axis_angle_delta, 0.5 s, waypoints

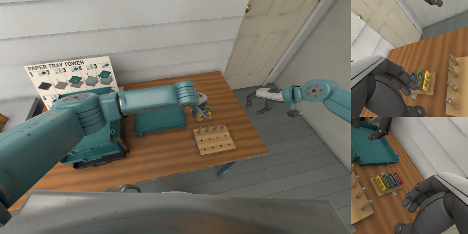R 491 -334 220, 2 4 -100, 78 63 4, 29, tips 15 25 124, 24 69 125, 7 69 125. L 477 -85 199, -2 1 -100, -84 54 2, 30, tips 15 -25 125, 24 -70 126, 6 -70 125. Base. Camera 104 2 715, 56 2 -83, 3 -100 0

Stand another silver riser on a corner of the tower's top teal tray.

right position: -1.1 -3.8 -4.9; rotation: -0.14 0.03 0.99 14.7; gripper: 3.0; thumb: 0.0 0.0 0.0; index: 0.0 0.0 0.0; middle: 0.0 0.0 0.0
left position: -0.5 -3.2 -9.7; rotation: -0.04 -0.32 0.95 4.3; gripper: 3.0; thumb: 0.0 0.0 0.0; middle: 0.0 0.0 0.0
